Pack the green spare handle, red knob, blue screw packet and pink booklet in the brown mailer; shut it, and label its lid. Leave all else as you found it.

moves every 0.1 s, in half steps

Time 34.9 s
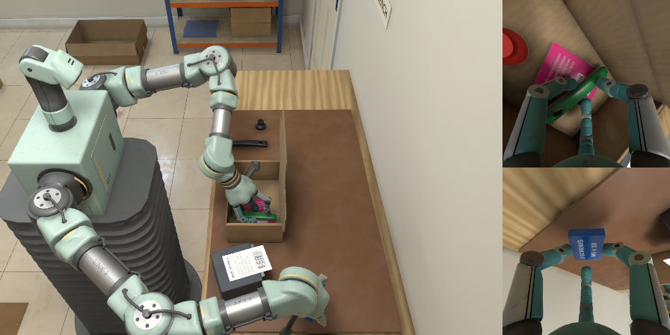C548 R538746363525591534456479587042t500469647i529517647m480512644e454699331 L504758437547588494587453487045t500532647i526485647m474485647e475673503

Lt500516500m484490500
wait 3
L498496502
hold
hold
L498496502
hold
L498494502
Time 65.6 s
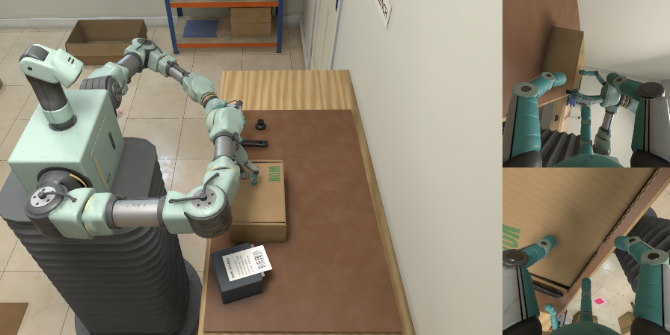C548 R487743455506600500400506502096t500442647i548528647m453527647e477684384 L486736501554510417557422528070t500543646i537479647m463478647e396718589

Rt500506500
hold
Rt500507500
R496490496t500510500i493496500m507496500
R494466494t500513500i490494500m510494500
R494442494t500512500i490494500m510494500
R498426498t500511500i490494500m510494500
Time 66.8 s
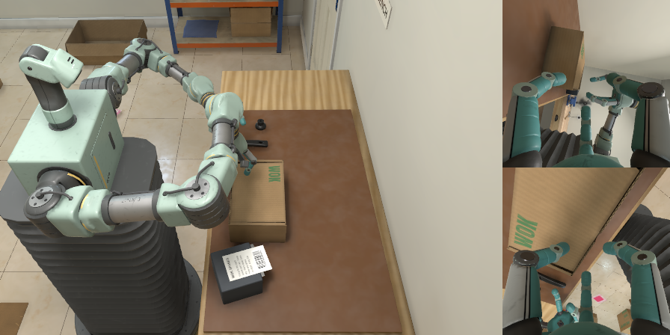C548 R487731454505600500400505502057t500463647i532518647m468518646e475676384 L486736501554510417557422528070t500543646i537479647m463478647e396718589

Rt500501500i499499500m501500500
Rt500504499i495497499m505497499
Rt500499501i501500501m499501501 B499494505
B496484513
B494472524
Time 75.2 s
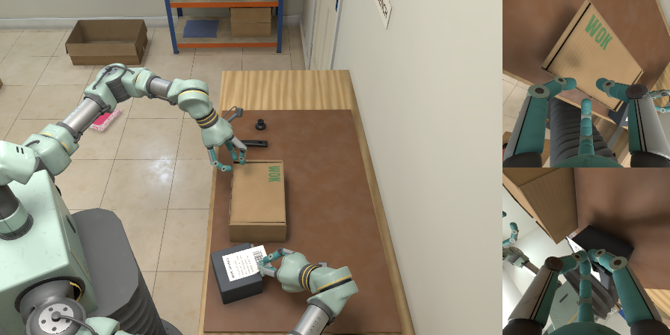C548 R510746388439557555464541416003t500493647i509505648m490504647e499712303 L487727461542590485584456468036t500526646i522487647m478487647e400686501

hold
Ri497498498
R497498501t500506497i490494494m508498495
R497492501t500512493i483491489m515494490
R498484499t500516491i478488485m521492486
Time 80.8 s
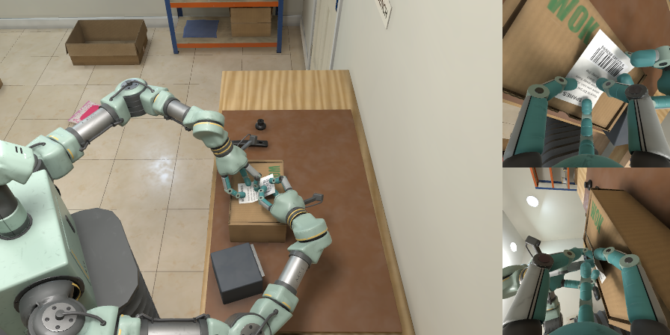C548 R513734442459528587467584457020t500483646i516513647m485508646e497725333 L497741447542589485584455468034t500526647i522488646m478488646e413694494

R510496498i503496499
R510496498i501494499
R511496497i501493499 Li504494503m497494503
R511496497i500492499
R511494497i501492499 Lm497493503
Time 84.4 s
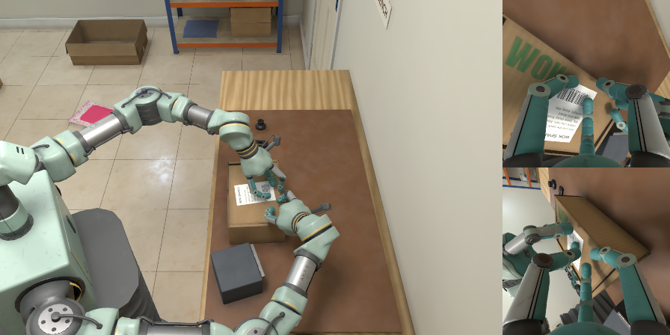C548 R518739428466557574477572434017t500482646i513507645m485509646e501713324 L513740446543589487584455471033t500526647i524493646m479492645e425693484

Ri505509503 L422508498i500494501m497492502
Ri507508503 L420508499i500493501
Ri508508504 L420508499m496491503
Ri503501501 L424510499i499492502m496490503
Ri498496499 L429508497i499491502m495489503
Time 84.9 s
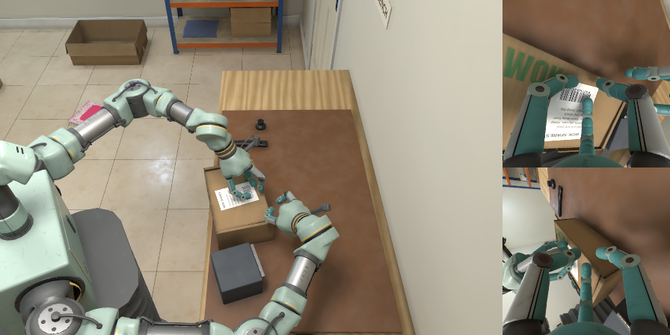C548 R518740428466557574477572434023t500482646i519515649m485509646e501714324 L499740445544589487584454471033t500526647i524492646m479491645e416693492

Ri497494498 L440498498
L451488499i499490501m495488503
L467488499i498489501m495489503
hold
Ri499499500
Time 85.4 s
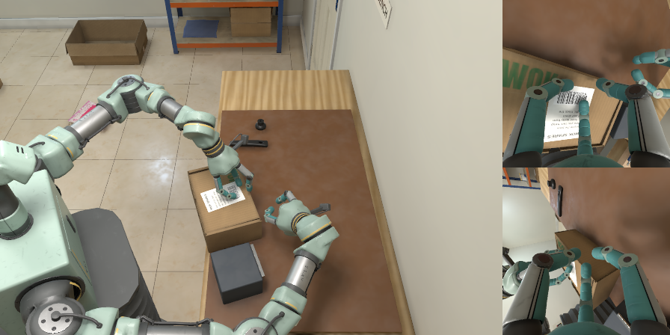C548 R518740428465557574477572434020t500482646i516509647m485509646e501714324 L492739445543589487585455471040t500526647i522481647m477481648e410692495

Li499497500m497497501
Li498498500m498498501
Li498499499m498499501
Li498500499m498500500
R499496497499500497500t500496500i504502500m496503500 L496496498t500504500i502499499m495499500
R512490486495504493500t500487500i511507500m489507500 L496486498t500513500i511495499m486495499
R529484470487508486500t500480500i518511500m482511500 L496470500t500520500i520494500m477490498
R552482452479514480500t500475500i522513500m478513500 L489448503503498499500t500525500i524492500m475489498
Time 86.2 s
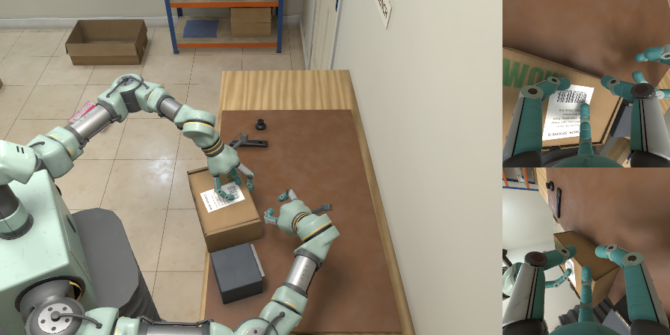C548 R520739426469560573478571433041t500470647i524514647m476514646e501712323 L491737445542590487585456471062t500538647i530478647m465478647e410691495

R568482438473518475500t500474500i524514500m476514500 L478430507504498500500t500526500i525490500m478490499
R578488432468520470500t500473500i525514500m475514500 L463406510506496501500t500527500i524488500m480490500
R583494430467522467500t500476500i525514500m475514500 L454386515509496500500t500528499i524487499m480489500
R585502431466522466500t500473499i524514499m475514499 L450372519511494501500t500521499i518490499m485491500
R586506434467522467500t500482500i517510499 L449368521513494502500t500510499
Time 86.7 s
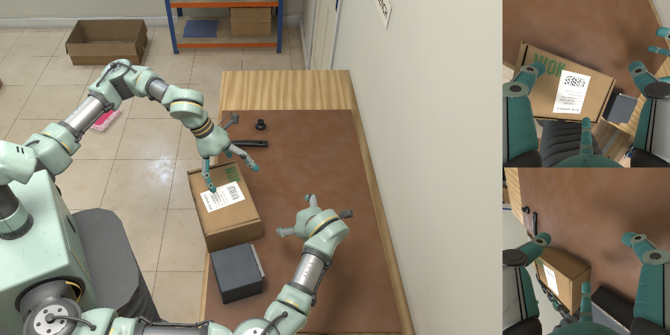C548 R535738414490577563481561423116t500434647i558533648m443533647e502700318 L486721447543590491585457471135t500576647i564463647m434462647e406678496

R578506441470518471500t500490500 L451366522513494502500m497498500
R565506452476516476500t500495500m497502500 L454368524512496502500
R541502469485510486500t500498500 L459382522511496501500
R519500485 L466404518
L477440510504498500500
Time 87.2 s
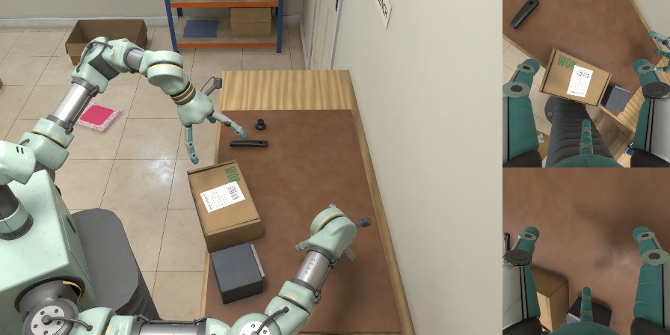C548 R550739404510587548481549415142t500418647i571541647m429541646e502694318 L477695453542591500587460471142t500582646i571459646m429459646e398660494

R498498499498500499500 L487470507
hold
hold
L498498499
hold
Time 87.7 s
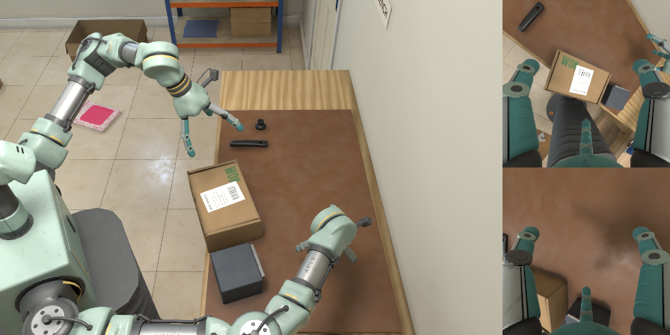C548 R551740403511587547481548415142t500418647i571541647m429541647e502694318 L475690454542591502587461471142t500582646i571459646m429459646e397658494

hold
hold
R496496498
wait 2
L487520486501492503500
L474544476501484503500
L458578463498474504500
L449598456497466501500
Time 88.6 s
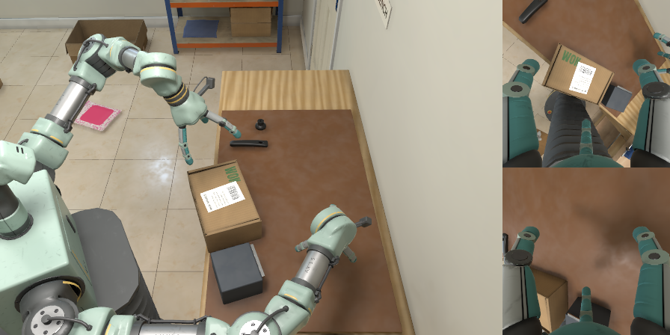C548 R550740403511587547481549415142t500418647i571541647m429541647e502694318 L473694452541591504589462475142t500582646i571459646m429459646e398659494

L443612453496462500500
L442616455495460497500
L446620456493460496500
L453622460492460494500
L466628465490460493500
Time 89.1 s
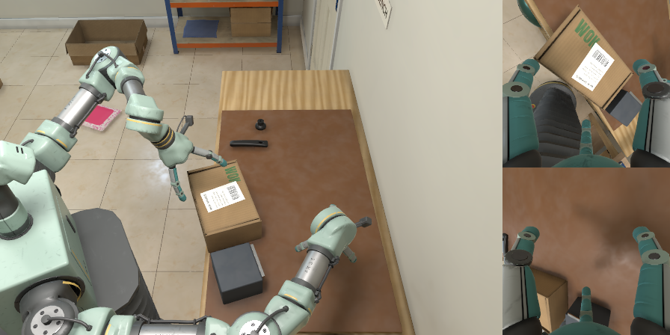C548 R550740403511587547481549415142t500418647i571541647m429541647e502694318 L461720442540591513591460504142t500582646i571459646m429459646e404670495

L482628470488462492500
L495616479486468493500
L505596487488476494500
L515566497491486495500
L527540505
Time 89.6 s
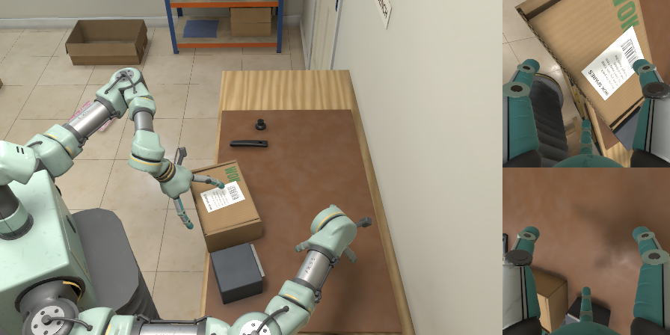C548 R550740403511587547481549415142t500418647i571541647m429541647e502694318 L460743438541590514586457527142t500582646i571459646m429459646e411687495

L533518510498500499500
L537506515500506500500
L536500517500510500500
L539498520501514498500
L543498522499518497500
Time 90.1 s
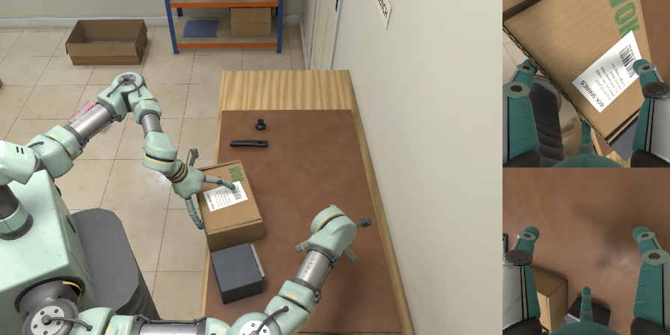C548 R550740403511587547481549415142t500418647i571541647m429541647e502694318 L468746441542590512587457524142t500582646i571459646m429459646e411690495

L549498523498520499500
L552498522500522500500
L553498520500522500500i500500501
L552498518501520498500
L551496515499520497500
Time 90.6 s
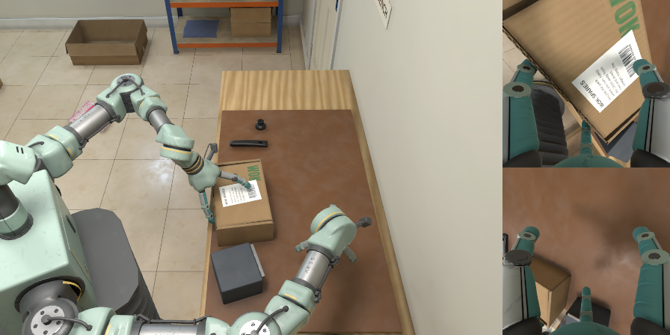C548 R550740403511587547481549415142t500418647i571541647m429541647e502694318 L479746445543590505590457511142t500582646i572458646m429459646e409692496

L545496512501518498500
L540496509500516500500i499501500
L529498506500512500500i499502500
L519498503
L502494501
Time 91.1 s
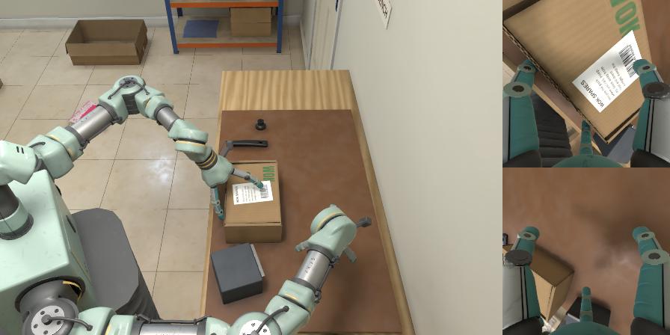C548 R550740403511587547481549415142t500418647i571541647m429541647e502694318 L487746447543590501590457501142t500582646i571459647m429459646e411693495

L487488500501502498500
L469468500
L458444499i500499500
L454412499
L455392499
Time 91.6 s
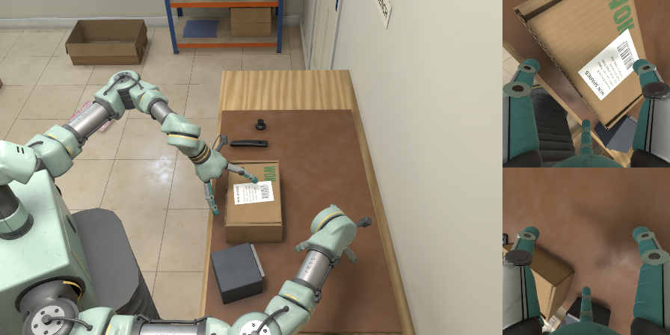C548 R550740403511587547481549415142t500418647i571541647m429541647e502694318 L482739447544590501590456500142t500582646i571459647m429459646e407688497

L462380499e473424504
L469386500
L479418498
hold
hold
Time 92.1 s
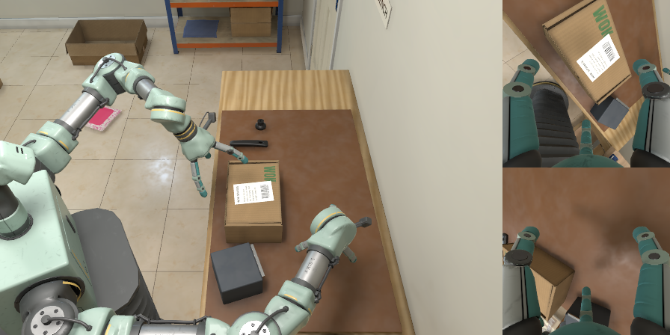C548 R550739403511587547481549415142t500418647i571541647m429541647e502694318 L476719447544590501590456500142t500582646i571459647m429459646e403675497

hold
hold
hold
hold
hold
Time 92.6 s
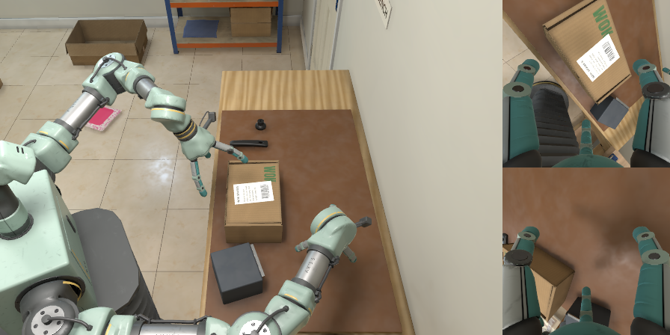C548 R550740403511587547481549415142t500418647i571541647m429541647e502694318 L476719447544590501590456500142t500582646i571459647m429459646e403675497

hold
hold
hold
hold
hold
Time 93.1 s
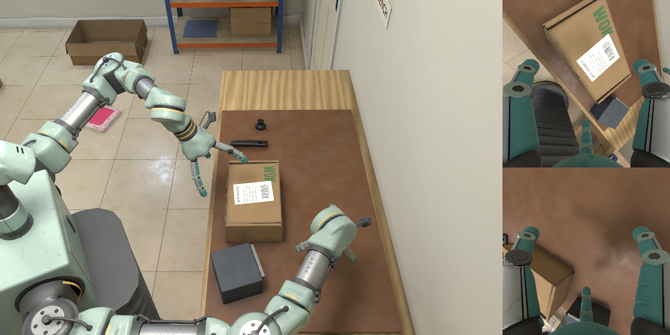C548 R550740403511587547481549415142t500418647i571541647m429541647e502694318 L476719447544590501590456500142t500582646i571459647m429459646e403675497

done
